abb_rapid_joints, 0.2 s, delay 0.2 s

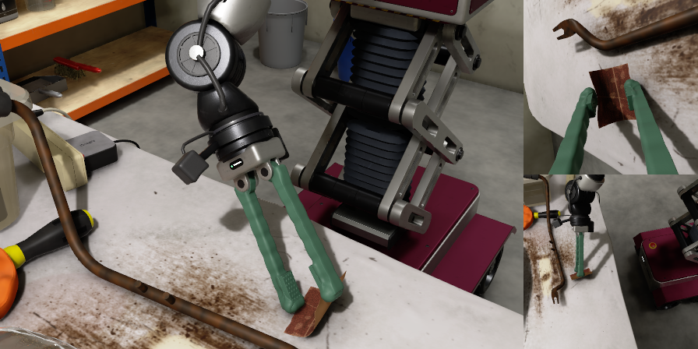R joints -15 72 -13 72 -97 -48 -58, 706 251 732, 20 64 -74, 14 -76 -63, 36. Torso joints 176. Camera 1118 496 1183, -67 -50 -55, -59 81 -1
MoveAbsJ [-14.8,72.4,-12.8,72.0,-96.5,-47.7,-58.5], vmax, fine, tool0;
g_MoveTo 35.7;
Set_torso [176.2];

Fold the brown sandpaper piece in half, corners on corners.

MoveAbsJ [-13.8,73.7,-12.3,70.8,-96.7,-49.0,-58.2], vmax, fine, tool0;
g_MoveTo 25.5;
